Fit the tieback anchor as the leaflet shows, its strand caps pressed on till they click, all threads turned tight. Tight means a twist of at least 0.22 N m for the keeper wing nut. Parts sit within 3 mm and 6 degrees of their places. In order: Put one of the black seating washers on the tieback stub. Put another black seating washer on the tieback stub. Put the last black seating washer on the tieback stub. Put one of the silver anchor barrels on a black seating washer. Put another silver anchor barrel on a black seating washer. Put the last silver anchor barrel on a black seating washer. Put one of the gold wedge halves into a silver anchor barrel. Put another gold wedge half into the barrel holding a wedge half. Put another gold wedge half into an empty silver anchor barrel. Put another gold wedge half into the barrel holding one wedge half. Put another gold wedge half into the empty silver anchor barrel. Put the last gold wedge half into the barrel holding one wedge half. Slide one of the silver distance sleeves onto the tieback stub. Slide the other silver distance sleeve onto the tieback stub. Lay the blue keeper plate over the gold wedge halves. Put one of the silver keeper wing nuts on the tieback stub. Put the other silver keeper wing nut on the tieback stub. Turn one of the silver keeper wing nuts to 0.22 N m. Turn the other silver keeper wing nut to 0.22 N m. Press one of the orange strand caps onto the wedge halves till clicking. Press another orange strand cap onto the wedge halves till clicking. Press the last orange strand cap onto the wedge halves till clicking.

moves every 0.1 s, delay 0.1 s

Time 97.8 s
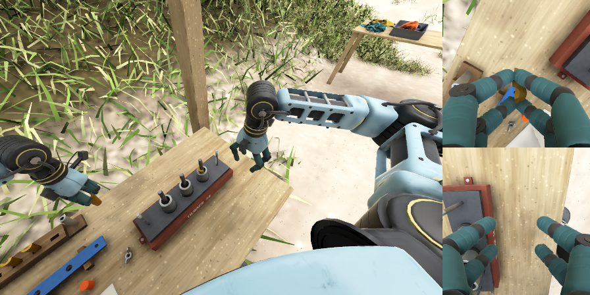C550 R521607327500600500573499431044t519470631i519531631m481531631r481470631e596557311 L403620304499600500600501490000t519504630i519490631m481495631r481505631e377549234

L578479531500475499500e525489557
L577480531500475500500
L577480531501475500500
L577480531501475500500
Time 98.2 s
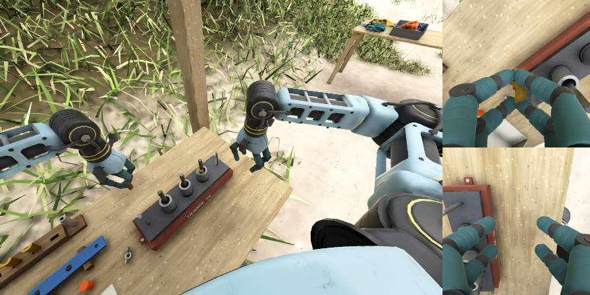C550 R521607327500600500573499431044t519470631i519531631m481531631r481470631e596557311 L429613315499600500598501519000t519504630i519490631m481495631r481505631e387545253

L577479531501475499500
L577479531501475499500
L577479531501475499500
L576480530501475499500
